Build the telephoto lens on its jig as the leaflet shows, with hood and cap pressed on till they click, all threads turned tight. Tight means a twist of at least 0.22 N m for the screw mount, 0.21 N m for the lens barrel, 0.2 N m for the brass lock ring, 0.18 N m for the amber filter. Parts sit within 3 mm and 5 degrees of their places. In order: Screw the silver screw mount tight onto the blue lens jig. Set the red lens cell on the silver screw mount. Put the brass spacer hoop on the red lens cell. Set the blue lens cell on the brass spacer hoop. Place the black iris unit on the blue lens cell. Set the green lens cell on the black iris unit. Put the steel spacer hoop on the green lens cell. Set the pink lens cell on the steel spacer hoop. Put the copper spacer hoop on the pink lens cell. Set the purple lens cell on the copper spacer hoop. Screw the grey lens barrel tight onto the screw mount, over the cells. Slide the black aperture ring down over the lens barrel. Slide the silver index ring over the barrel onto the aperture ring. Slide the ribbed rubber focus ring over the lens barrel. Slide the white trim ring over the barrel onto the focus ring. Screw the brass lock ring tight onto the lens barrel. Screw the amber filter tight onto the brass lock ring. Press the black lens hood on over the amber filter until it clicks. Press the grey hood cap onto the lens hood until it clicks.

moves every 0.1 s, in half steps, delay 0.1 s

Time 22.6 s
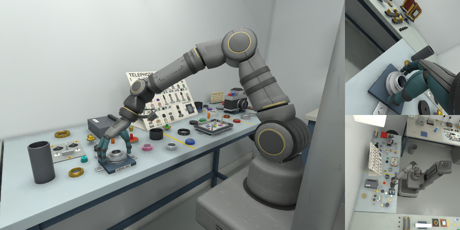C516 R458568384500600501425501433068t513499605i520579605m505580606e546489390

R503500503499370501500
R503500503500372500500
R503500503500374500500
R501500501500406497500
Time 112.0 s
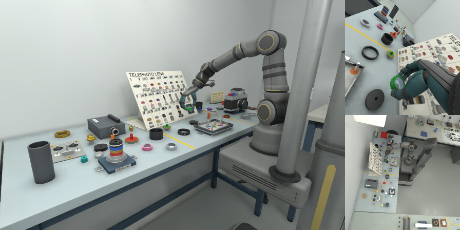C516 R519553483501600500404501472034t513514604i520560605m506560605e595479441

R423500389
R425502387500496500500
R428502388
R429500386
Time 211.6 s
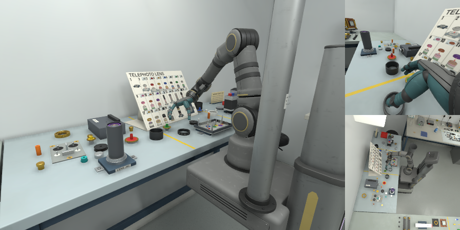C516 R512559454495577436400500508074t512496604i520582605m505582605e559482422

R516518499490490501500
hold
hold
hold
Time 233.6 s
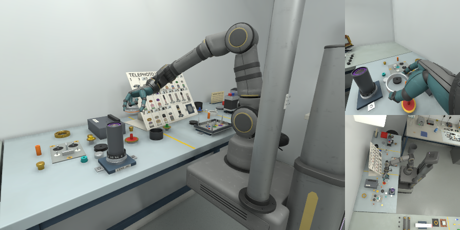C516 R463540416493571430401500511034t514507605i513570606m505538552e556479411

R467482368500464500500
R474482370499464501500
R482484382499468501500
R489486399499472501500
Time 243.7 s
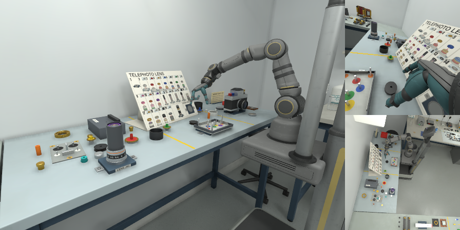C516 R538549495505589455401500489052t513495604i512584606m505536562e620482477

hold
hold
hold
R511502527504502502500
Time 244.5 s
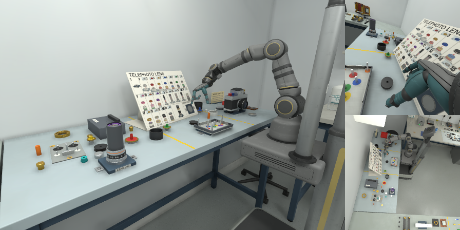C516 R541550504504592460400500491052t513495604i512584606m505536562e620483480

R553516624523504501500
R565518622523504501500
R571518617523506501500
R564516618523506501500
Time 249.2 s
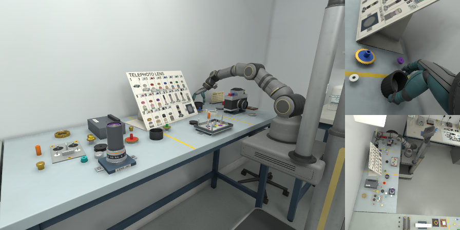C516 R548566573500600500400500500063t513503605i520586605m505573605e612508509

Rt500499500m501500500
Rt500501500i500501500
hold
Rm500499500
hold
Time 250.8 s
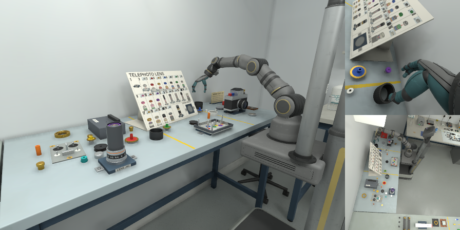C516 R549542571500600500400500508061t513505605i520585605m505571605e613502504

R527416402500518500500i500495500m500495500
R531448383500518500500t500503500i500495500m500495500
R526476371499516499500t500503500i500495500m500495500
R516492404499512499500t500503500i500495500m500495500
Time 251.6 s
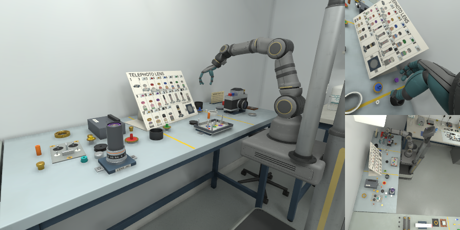C516 R555528545500600500403500523039t513513605i520571605m505557605e625481477

Rt500504500i500495500m500495500
Rt500504500i500495500m500495500
Rt500504500i500495500m500494500
Rt500505500i500495500m500494500
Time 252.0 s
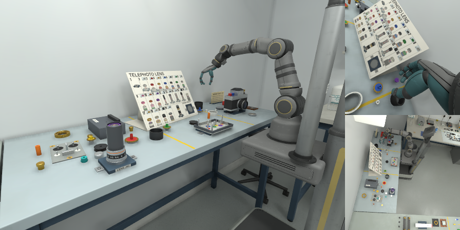C516 R555528545500600500403500523030t513517605i520566605m505552606e624481477

Rt500505500i500495500m500494500
Rt500505500i500495500m500494500
Rt500505500i500495500m500494500
Rt500505500i500495500
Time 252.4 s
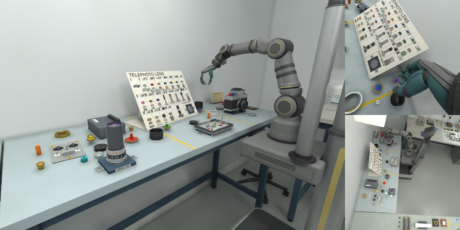C516 R555528545500600500403500523016t513523605i520559605m505544606e624481477

Rt500506500i500495500
Rt500506500i500495500
Rt500506500i500495500
Rt500506500i500495500
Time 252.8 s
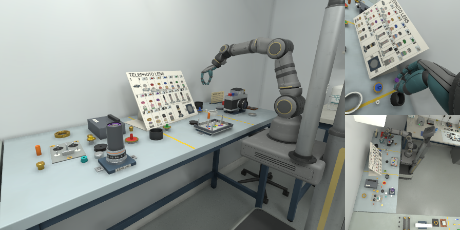C516 R555528545500600500403500523006t513529605i520553605m505542606e624481477

R501502504500506500500t500496500i500499500m500511500
R501510513500520500500t500489500i500507500m500517500
R500518521500536500500t500483500i500513500m500520500
R500524527500546500500t500481500i500517500m500520500
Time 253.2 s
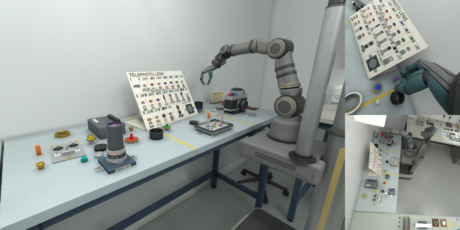C516 R555529546500600500404500529017t513525605i520555606m506553606e624481477

R500526527500548500500t500481500i500518500m500519500
R500526530501548501500t500481499i500518499m500519499
R500526530501548501500t500484499i500515499m500515499
R500526530500550500500i500509500
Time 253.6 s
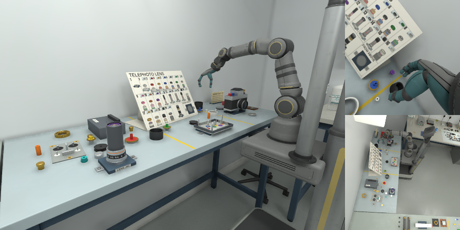C516 R555534551500600500418500557066t513500605i520579605m506579605e624481476

R499526528500550500500
R500526530500550500500
R500526530501550499500
R500526530501550499500
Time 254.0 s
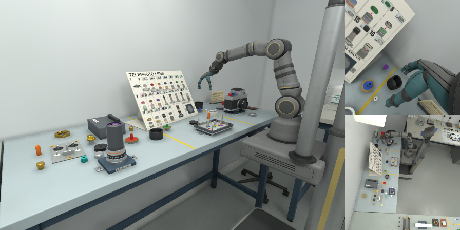C516 R555538556500600499437501578075t513495604i520583606m506583605e621482476

R500526530500550500500
R500526530501550501500
R500526530501550501500
R500526530500548500500
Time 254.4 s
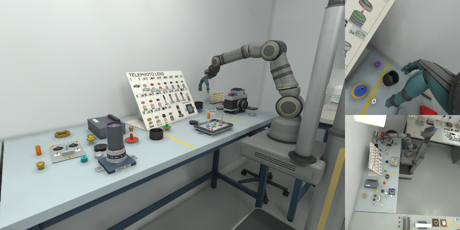C516 R554542560500600500459500591075t513495604i520583606m506583605e617483477

R500526530500548500500
R500526530500550500500
R500526530501550499500
R501526528501550499500
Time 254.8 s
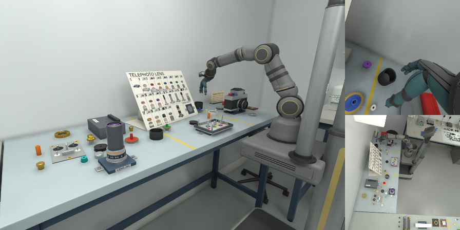C516 R554547566500600500489500599075t513495604i520583606m506583605e608487479

R501526528500550500500
R499526528500550500500
R499526528500550500500
R500526530500548500500
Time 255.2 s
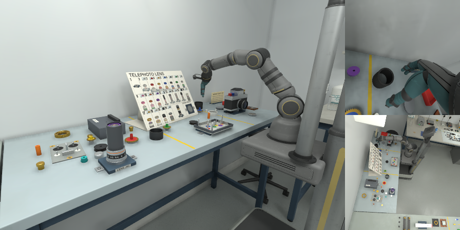C516 R554552570500600499518501598075t513495604i520583606m506583605e600494483

R501526528501548501500
R500526530501548501500
R502524526501544499500
hold
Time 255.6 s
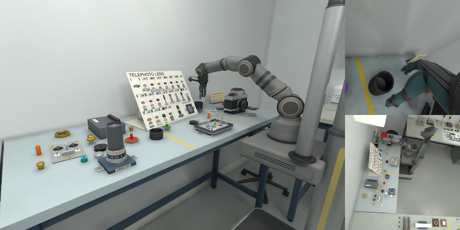C516 R554556575500600500544500590075t513495604i520583606m506583605e594503489

R501508507500514500500
hold
hold
hold
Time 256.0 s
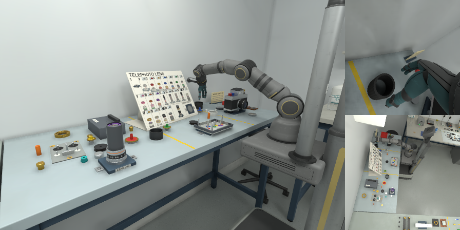C516 R554557576500600500550500587075t513495604i520583606m506583605e592506490

R482512501
R465528500
R465542500
R479548500
R493538501
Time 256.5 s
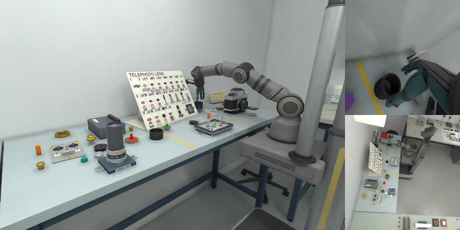C516 R550562576500600500550500587075t513495604i520583606m506583605e590511492

R500528500
R500514500
hold
hold
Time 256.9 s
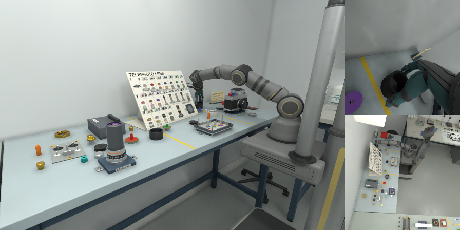C516 R549566576500600500550500587075t513495604i520583606m506583605e589512492

hold
Rt500504500i500498499m500496500
Rt500506500i500496499m500494500
Rt500506500i500496500
Rt500506500i500494500m500494500
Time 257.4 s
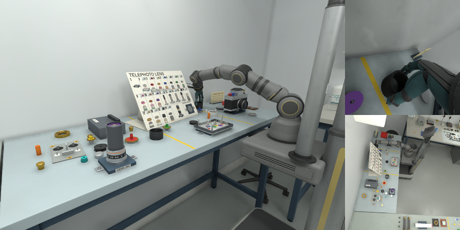C516 R549566576500600500550500587066t513500604i520579605m506578605e589512492

Rt500506500i500493500m500495500
Rt499506500m500495500
Rt499506500i500494500m500495500
Rt499500500i500498500m500500501
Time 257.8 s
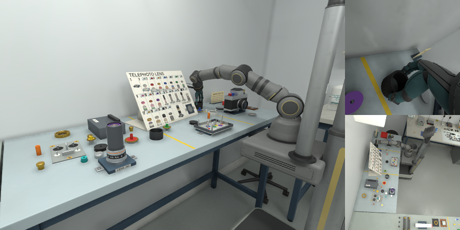C516 R549566576500600500550500587055t513505604i520573605m506573605e589512492

Rt500502500
Rt501502500
Rt501503500m500499499
Ri500499500
hold
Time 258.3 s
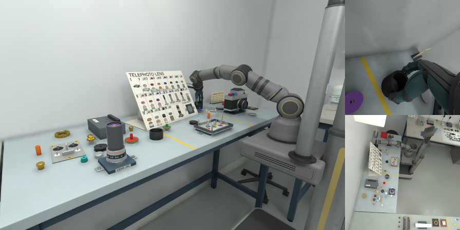C516 R549566576500600500550500587054t513506604i520572605m506573605e589512492

Rm500499500
Ri500498500
R503488500
R506466500500498500500
R522444494500490500500
R546430482500480500500
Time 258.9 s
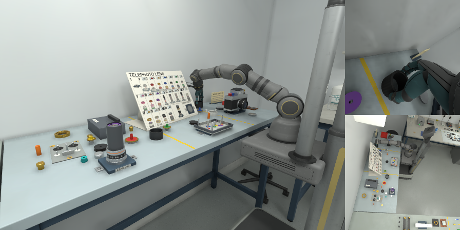C516 R549564575500600500549500587054t513506604i520572605m506572605e589511492

R557426453500470500500
R552428420500464500500
R529438392500462500500
R504452377499464499500
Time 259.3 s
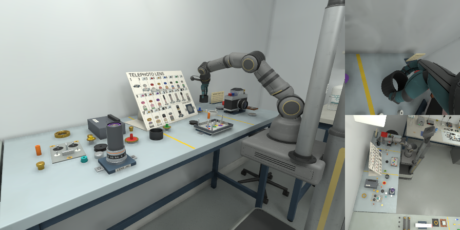C516 R557552567500600500534500594054t513506604i520572605m506572605e598496482

R482464370499466499500
R465472367499468499500
R455476368499468499500
R451480369499468499500
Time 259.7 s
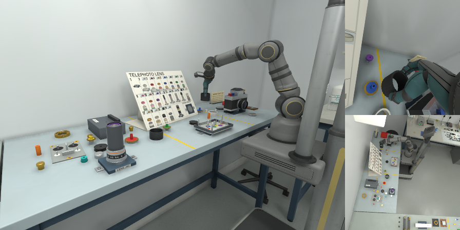C516 R553545543500600501512499599054t513506604i520572605m506572605e613483467

R448482369499468499500
R448484369497468500500
R448484369497468500500
R448484369499468501500
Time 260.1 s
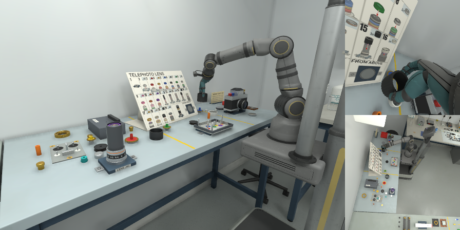C516 R546543523500600500496500600054t513506604i520572605m506572605e618480464

R451484369500466500500
R451482369500466500500
R455480368499464499500
R458480368499462499500
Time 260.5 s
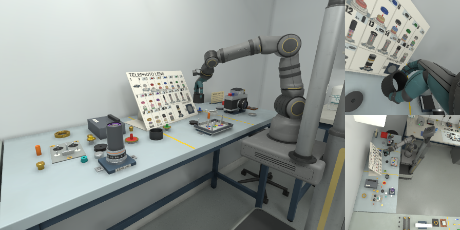C516 R536540498500600500474500597054t513506604i520572605m506572605e622479460

R463478367499462501500
R468476367499460501500
R472472366499460501500
R477472364500458500500
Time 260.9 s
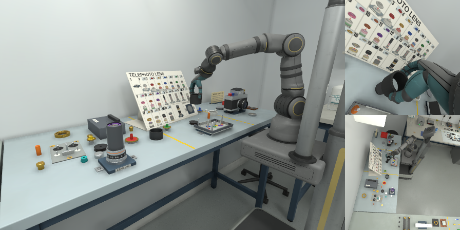C516 R531536479500600500456500590054t513506604i520572605m506572605e623479458

R480470365499456499500
R484468366499456499500
R488470373497458500500
R493470385499460501500
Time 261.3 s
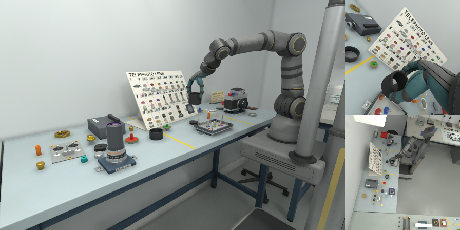C516 R527531456501600500435500576054t513506604i520572605m506572605e623479456

R497476413499470501500
R499486452500482500500
hold
R500498497
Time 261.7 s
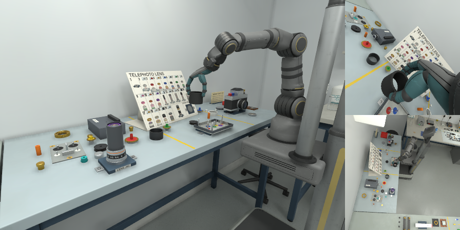C516 R527528442500600500424500564054t513506604i520572605m506572605e622479454

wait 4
R501498504
hold
R501498504
R501498504
hold
hold
B500502500
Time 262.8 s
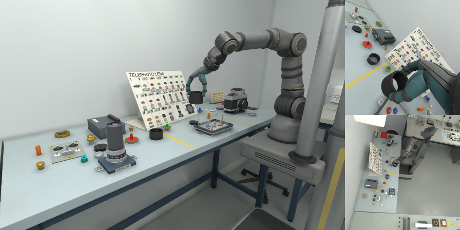C516 R526528442500600500423500564054t513506604i520572605m506572605e622479454

B500510500
B500521500
Rt501503500m500499500 B500532500
B500542500
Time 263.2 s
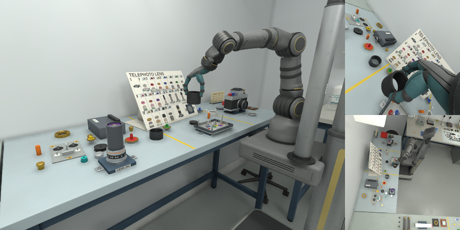C516 R521528437500600500423500564054t513506604i520572605m506572605e616479449

B500550500
Ri500498500 B500557500
Rt500502500 B500562500
B500566500
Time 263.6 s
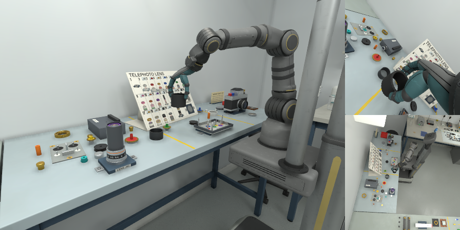C516 R505528424500600500423500564053t514506604i520572605m506572605e604479438

B500568500
B500568500
B500566500
B500562500
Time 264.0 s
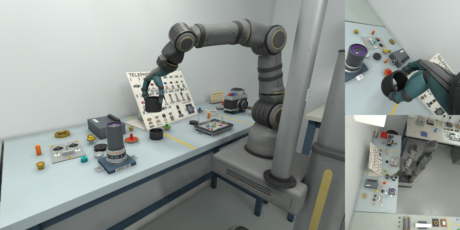C516 R483528405500600500423500564053t514506604i520571605m506572605e582479420

B500557500
B500550500
B499541500
B499531500
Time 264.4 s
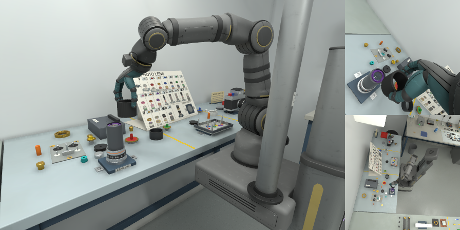C516 R464528389501600500423500564053t514506604i520571605m506572605e560479401

B500520500
B501510500
hold
hold
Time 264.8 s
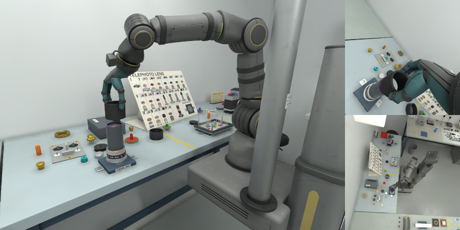C516 R460528386500600500423500564053t514506604i520571605m506572605e556479397

hold
hold
hold
hold
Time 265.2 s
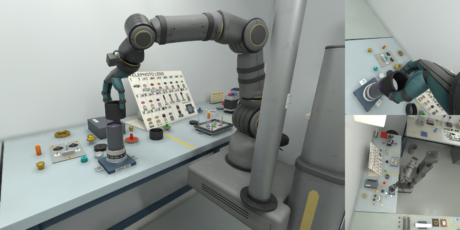C516 R460528385500600500423500564053t514506604i520571605m506572605e556479397

R496510498
R492522494503500500500
R492528494
R496528496
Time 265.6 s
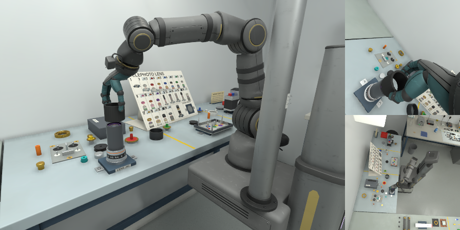C516 R459531385501600501423500564053t514506604i520571605m506572605e554480397

R500524500
R501522501
hold
hold
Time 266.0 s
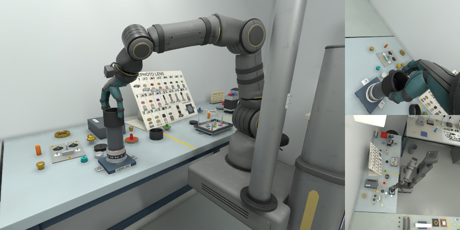C516 R458534384500600502423499564053t514506604i520572605m506572605e554480397

hold
hold
hold
hold
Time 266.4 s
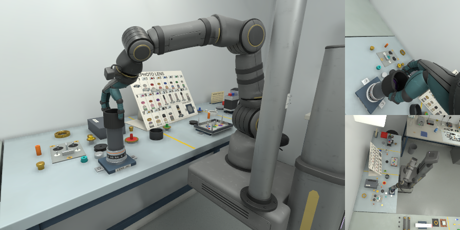C516 R458535384500600502423499564054t513505604i520572605m506572605e554480396

R500528503
R500554503
R501578504
R501580501
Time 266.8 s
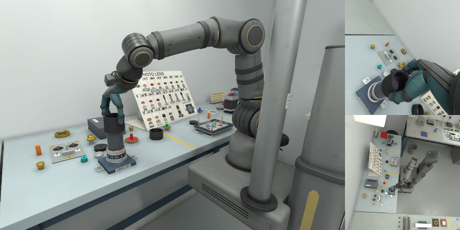C516 R458540384500600502423499564055t513505604i520572605m506573605e553480396

R503566503
R501548501t499503500
R503534503
R501528501
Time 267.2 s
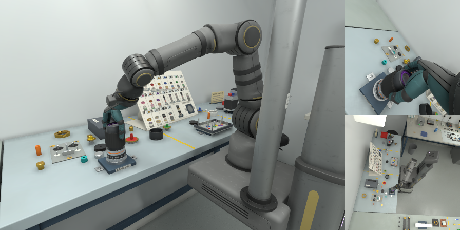C516 R458551384501600502423499564055t513505604i520572605m506573605e551481396

R503518503
hold
hold
R501504501
